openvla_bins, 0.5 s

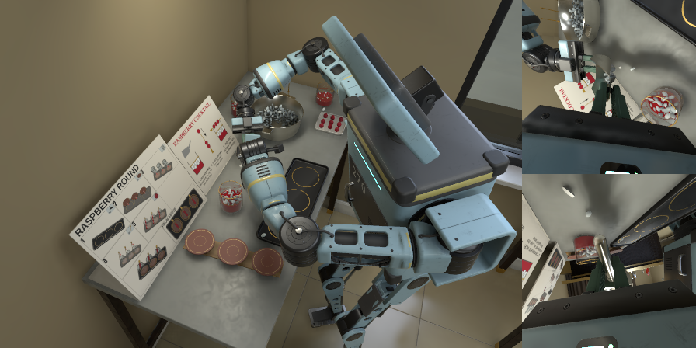R -42 -86 1427, 11 98 -17, 99 -9 10, 15. L -41 -70 1306, -10 -4 99, -9 100 3, 11. Base. Camera 1970, 1 -68 -74

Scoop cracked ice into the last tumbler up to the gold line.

128 128 128 128 128 128 0 130 128 114 128 128 128 21 128 128 128
